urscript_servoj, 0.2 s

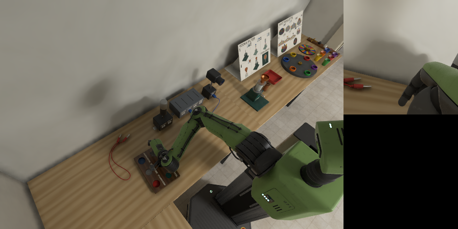R joints -25 58 117 -110 130, 287 -542 113, 11 -39 -92, -33 -88 33, 21, tips 15 22 124, 15 72 126, 6 43 74, -10 40 66. Torso joints 799. Base. Camera 524 -141 1130, -39 -42 -82, -79 61 6
servoj([-0.4310, 1.0083, 2.0410, -1.9197, 2.2772])
rq_move(200)
set_thumb([0.015, 0.022, 0.124])
set_index([0.015, 0.072, 0.126])
set_middle([0.006, 0.043, 0.074])
set_ring([-0.010, 0.040, 0.066])
set_torso([0.799])
set_base([0.000, 0.000, 0.0000])

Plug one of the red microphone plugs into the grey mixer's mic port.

servoj([-0.4306, 1.0162, 2.0547, -1.9354, 2.2782])
rq_move(199)
set_index([0.015, 0.072, 0.125])
set_torso([0.774])
set_base([0.000, 0.000, 0.0001])
